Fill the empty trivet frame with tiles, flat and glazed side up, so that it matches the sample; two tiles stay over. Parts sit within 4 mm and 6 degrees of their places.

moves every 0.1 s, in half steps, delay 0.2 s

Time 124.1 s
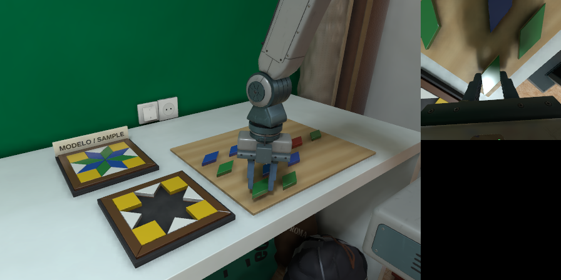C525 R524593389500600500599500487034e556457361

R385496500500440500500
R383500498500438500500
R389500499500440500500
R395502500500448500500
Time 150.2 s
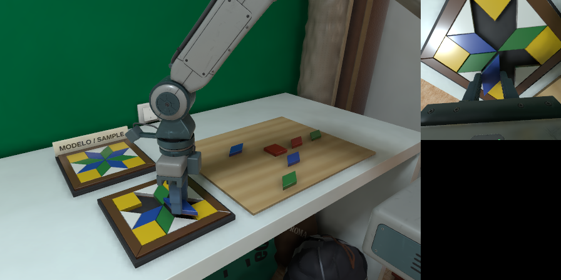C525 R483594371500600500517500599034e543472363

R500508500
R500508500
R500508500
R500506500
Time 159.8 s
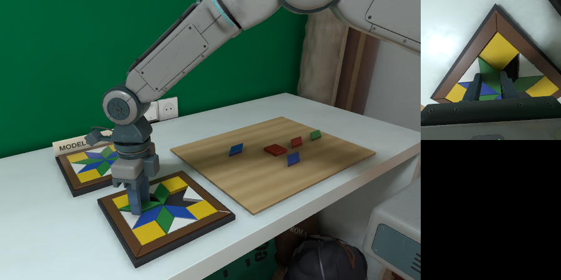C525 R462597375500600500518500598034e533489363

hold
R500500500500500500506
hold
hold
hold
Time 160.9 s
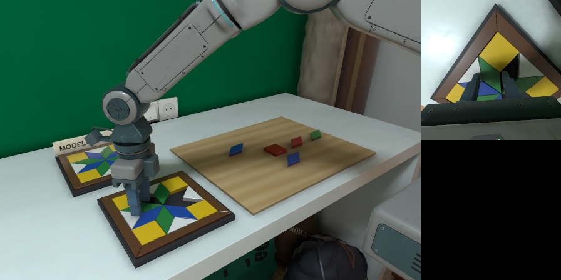C525 R462596375500600500518500598040e534488363

R559456573500480500500
R576476593500468500505
R585492603499460498500
R588498607499456498500
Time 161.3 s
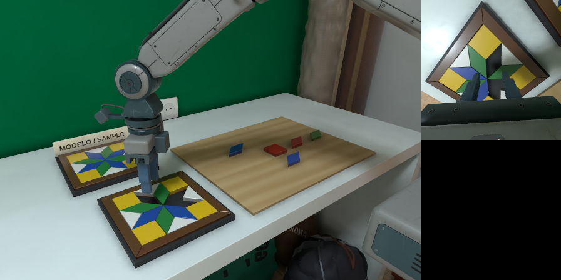C525 R469587383500600500510500599040e540479368

R588500607500452500500
R588500607500452500500
R586498605499454498500
R585500603499458498500
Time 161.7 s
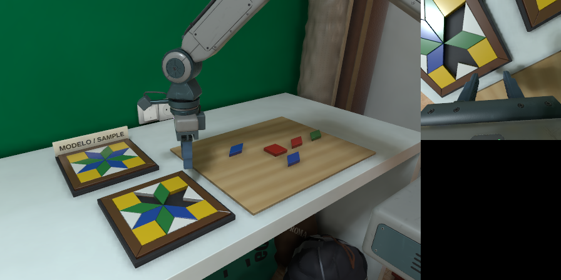C525 R489586409500600500474500596045e555471387

R579500596500464500500
R571500586500474500500
R562502574500484500500
R552506566
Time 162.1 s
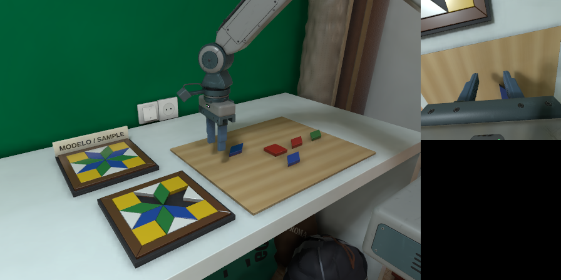C525 R505586428500600500449500586045e564470398

R540510550500498500500
R530514537
R517514522
R509512511
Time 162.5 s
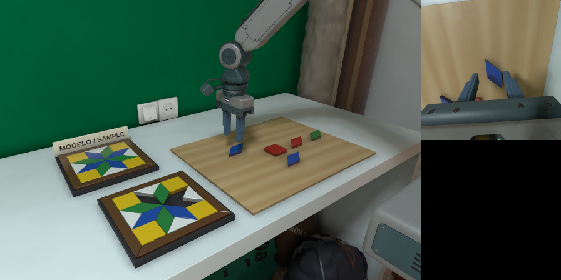C525 R516587442500600500443500582045e572471405

R502508503
hold
hold
hold
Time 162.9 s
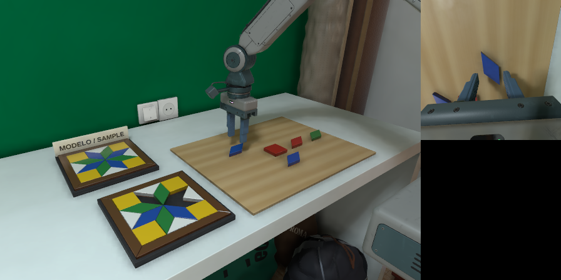C525 R519589446500600500443500582045e573473407

R500508500
R500518500
R500526500500498500500
R500530500
R500528500
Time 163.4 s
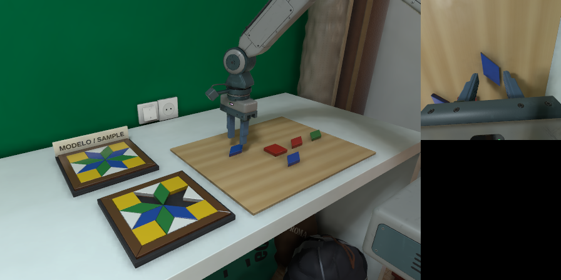C525 R518592445500600500443500582045e572474408

R500522500500500500497
R500514500
R501508502500500500497
hold
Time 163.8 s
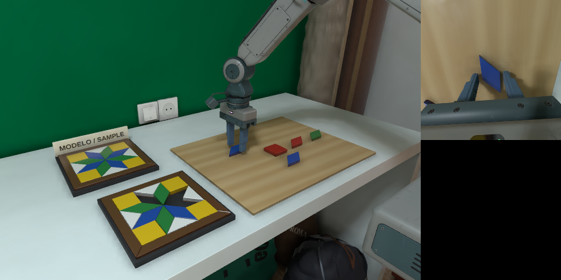C525 R518597445500600500442500581042e570477409

R500502500500500500497
hold
R500500500500500500497
hold
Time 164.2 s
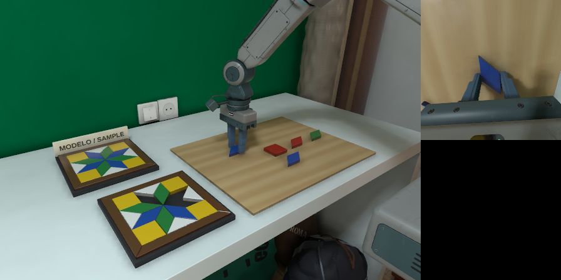C525 R518598446500600500442500581036e570478410

R500500500500500500497
R502498499
R502486499
R496474495500502500500
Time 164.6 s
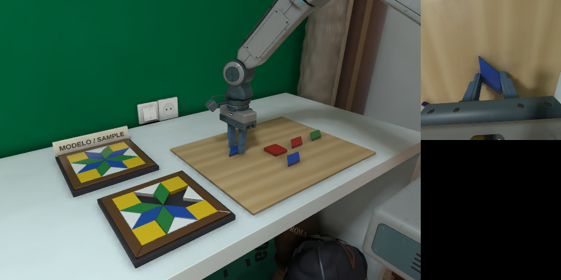C525 R518598446500600500442500581034e570478410

R477464475500510500500
R456464451500520500500
R439474433502538499500
R432486424500556500500
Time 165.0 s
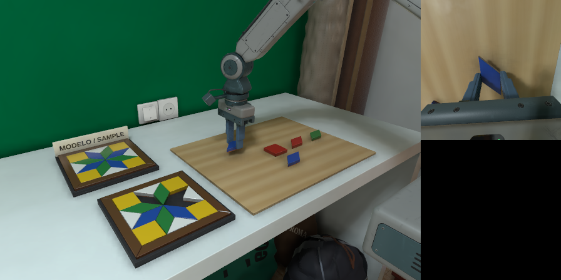C525 R514592440500600500448500586034e568473405

R432494424500564500500
R437498430500566500500
R442500434500568500500
R444500437501568502500
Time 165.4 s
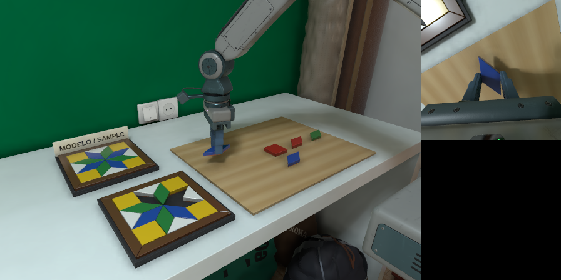C525 R500590424500600500490500600034e557473393

R444498437501568502500
R443500435500568500500
R440500435500566500500
R438500432500566500500
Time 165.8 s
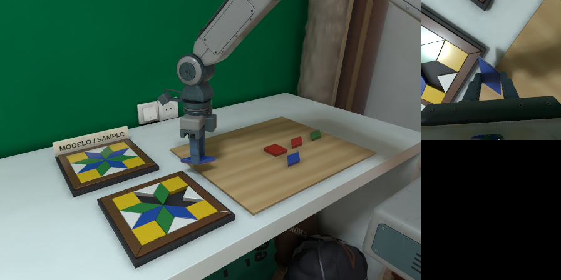C525 R488590411500600500540500592034e548474381

R434500427500562500500
R433502426501556502500
R439502431501538502500
R447504440500520500500
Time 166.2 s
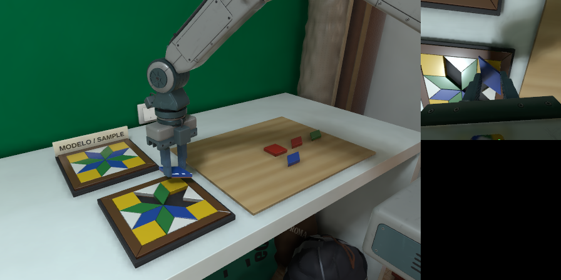C525 R474590395500600500577500564034e539479368

R458510454
R470514465
R481512479
R493510491
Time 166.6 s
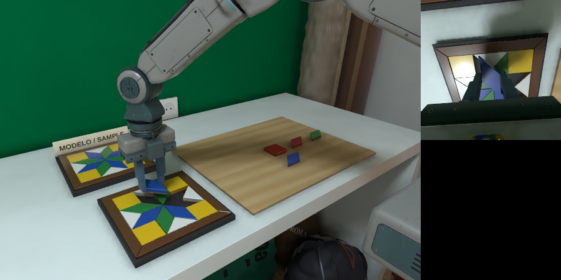C525 R465592384500600500582500557034e535485361

R498508497
hold
hold
hold
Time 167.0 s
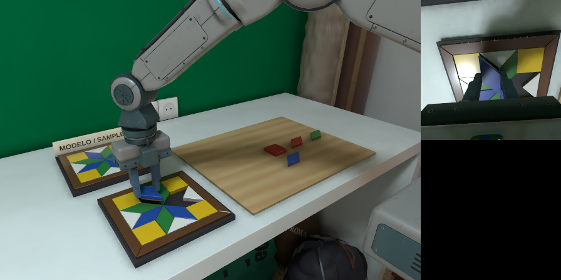C525 R464594383500600500582500557034e534487361

hold
R500502503
R500506503
R500510503
R500510500
R500510500
R500508500
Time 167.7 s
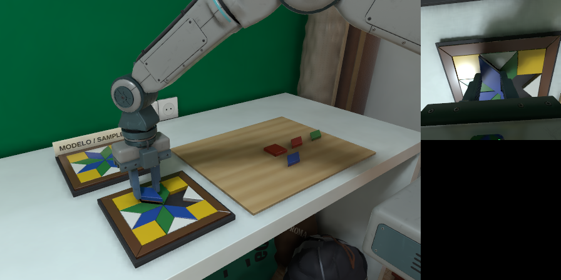C525 R463595384500600500582500557034e533488361

R500506500
R501506502
hold
hold
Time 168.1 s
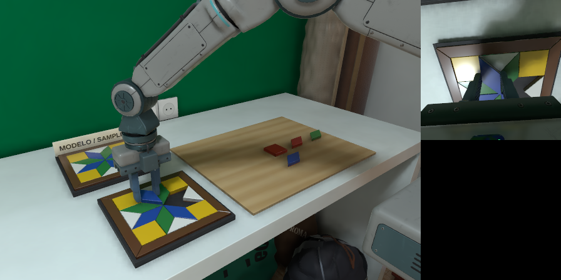C525 R463597384500600500582500557034e533489361

hold
R500498500500500500506
hold
hold
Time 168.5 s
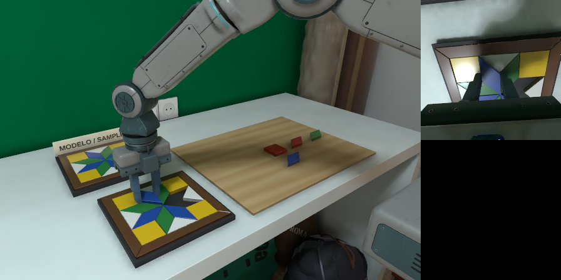C525 R463597384500600500582500557036e533490361

R502500499
hold
hold
hold
R500488500
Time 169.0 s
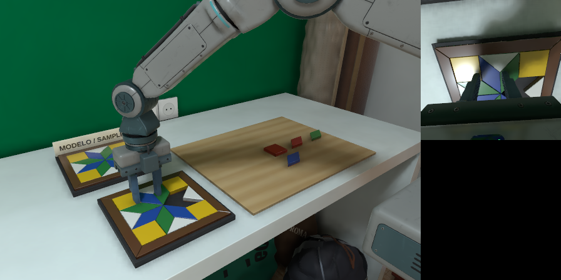C525 R463597384500600500582500557040e533489361

R504472502e507482489
R523452513500504500500e519456492
R547444524500510500500e535434503
R583456543500518500500
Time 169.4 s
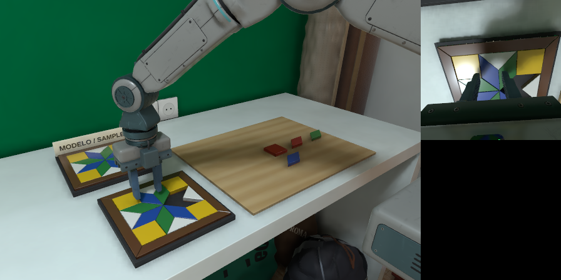C525 R464594384500600500582500557040e533488361

R609476554500526500505
R621490559500532500500
R623496561500536500500
R624500562499540498500
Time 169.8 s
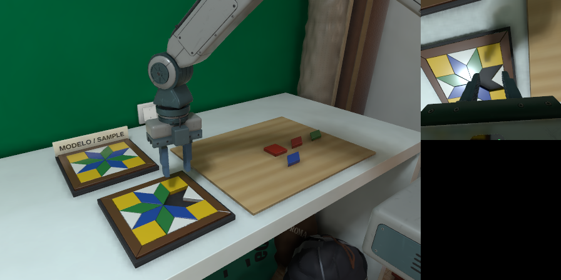C525 R486586395499600500591501541040e545469364

R623500561499542498500
R623500561500542500500
R623498561502540499500
R623498561499536498500
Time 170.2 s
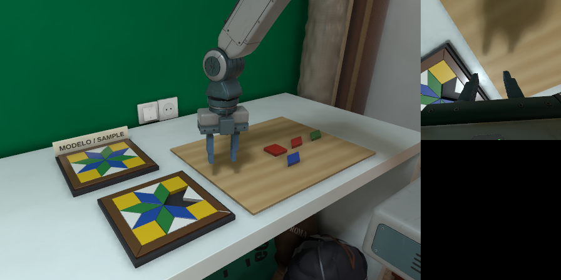C525 R513586408499600500599501512045e556460371

R620500558499532498500
R612500554500528500500
R601500550502520499500
R588504543500512500500
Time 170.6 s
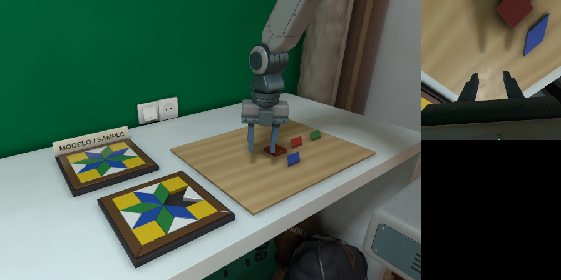C525 R538585421499600500599501487045e566455379

R574508535
R558510528
R542512520
R526514513
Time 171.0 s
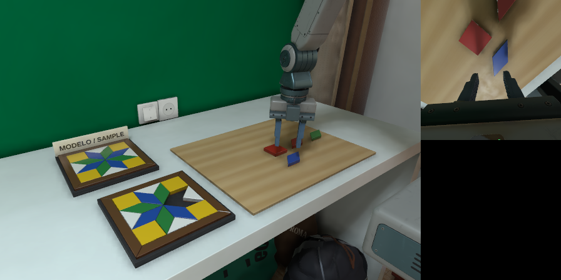C525 R554587429499600500598501482045e573454386

R513514507
hold
hold
hold
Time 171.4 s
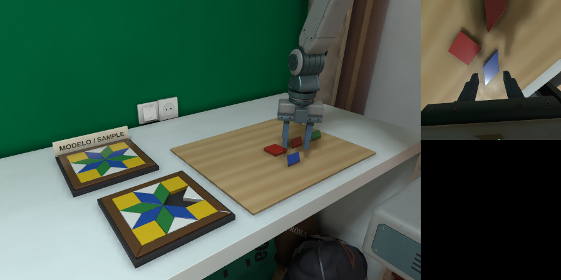C525 R558589431499600500598501482045e574455389

R500510500
R500520500
R500528500
R500530503
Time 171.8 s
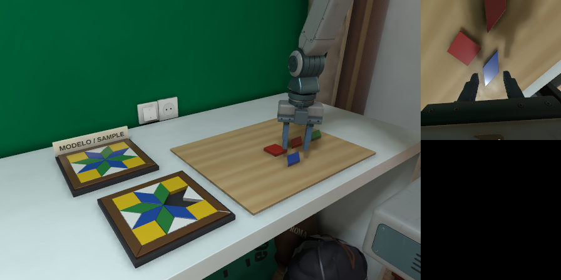C525 R558592431500600500598500482045e574456391

R501528502
R500522500500498500497
R499514498
R500508500500500500497
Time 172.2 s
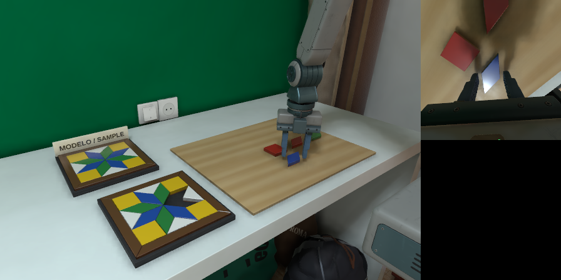C525 R558597431500600500598500482042e572460394

hold
R500500500500500500497
hold
R500500500500500500497
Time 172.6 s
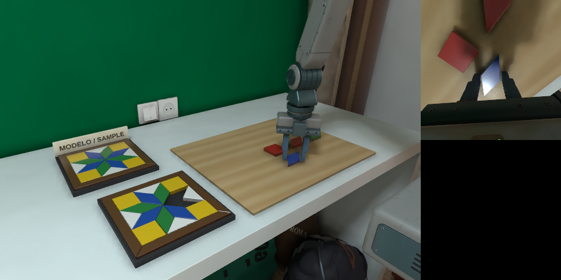C525 R558598431500600500598500483036e572461395

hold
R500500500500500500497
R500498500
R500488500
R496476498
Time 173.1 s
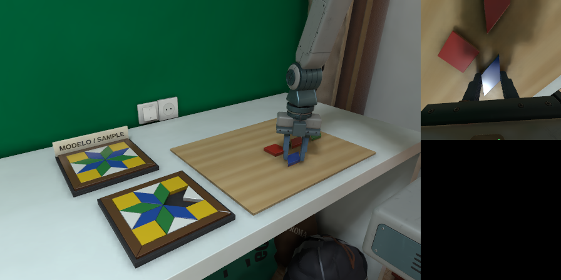C525 R558598431500600500598500483034e572461395

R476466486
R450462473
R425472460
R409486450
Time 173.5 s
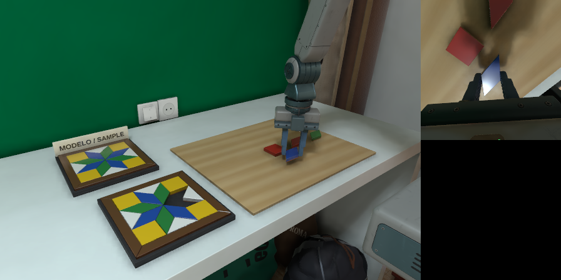C525 R553592428500600500598500483035e571457388

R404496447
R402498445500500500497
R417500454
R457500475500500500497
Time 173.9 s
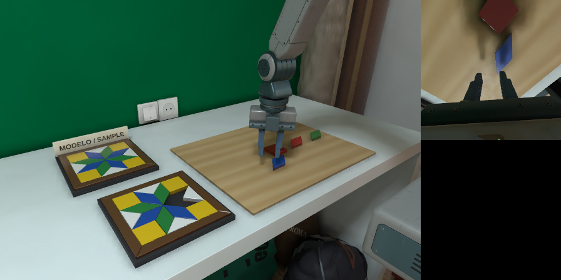C525 R535590418500600500598500483029e563457380

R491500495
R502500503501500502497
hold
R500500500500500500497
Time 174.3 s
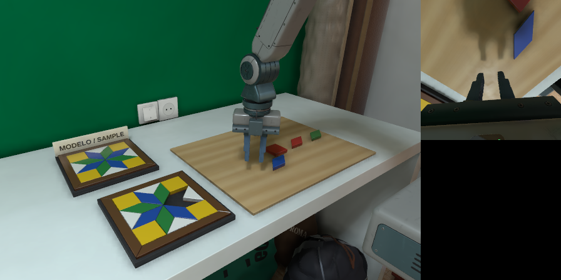C525 R527590414500600500598500483022e558459374

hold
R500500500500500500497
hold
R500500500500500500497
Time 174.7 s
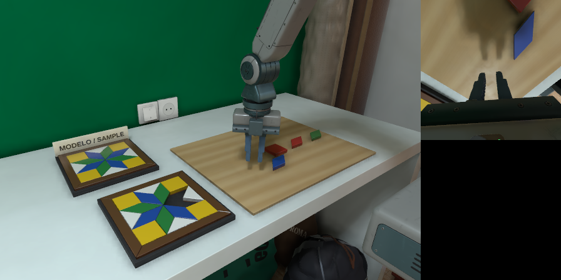C525 R527590414500600500598500483016e558459374

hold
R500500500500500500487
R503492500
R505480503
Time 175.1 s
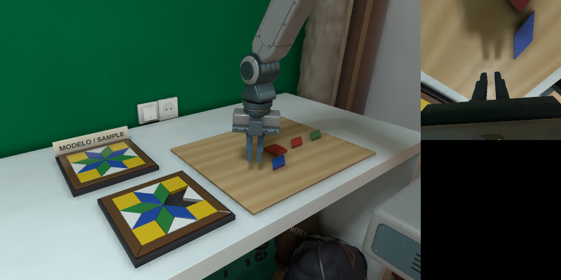C525 R527590414500600500598500483000e558459374

R522476515
R549482530500498500540
R565492540500496500540
R566498542500496500536
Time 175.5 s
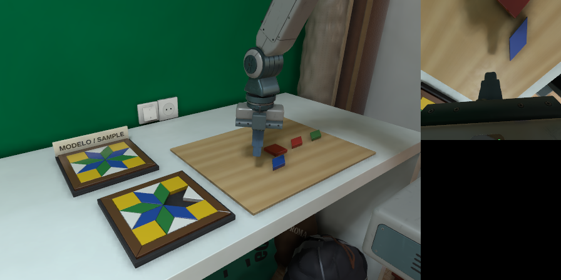C525 R532586417500600500599500483009e562456375

R557508536
R544516529
R528518519
R515516509
